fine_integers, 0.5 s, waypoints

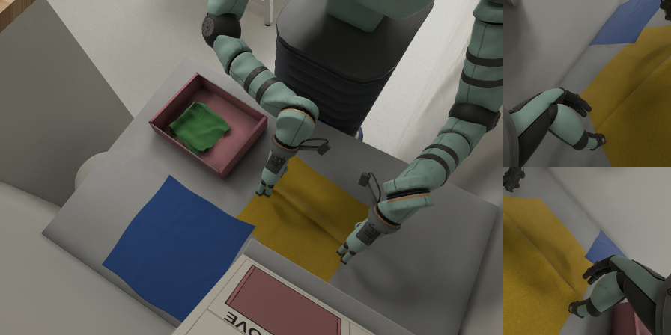R 450 64 840, -2 0 -100, 100 -3 -2, 44, tips 12 10 105, 18 68 106, 3 67 105. L 473 289 841, -1 0 -100, -100 9 2, 44, tips 13 -11 104, 18 -67 106, 3 -67 106. Base. Camera 674 181 1598, -28 -23 -93, -57 82 -3
45002,6419,83993,-22488,-21730,165,4450,1234,1033,10474,1815,6768,10568,302,6717,10523,47250,28921,84134,21149,-23111,-196,4363,1299,-1101,10419,1771,-6723,10560,311,-6726,10551,0,0,0

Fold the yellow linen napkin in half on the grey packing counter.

44999,6530,81179,-22566,-21811,23,4475,1254,1004,10470,1861,6783,10631,306,6732,10519,47239,28853,81273,21221,-23218,17,4370,1313,-1077,10419,1848,-6812,10568,302,-6748,10556,1,-3,1
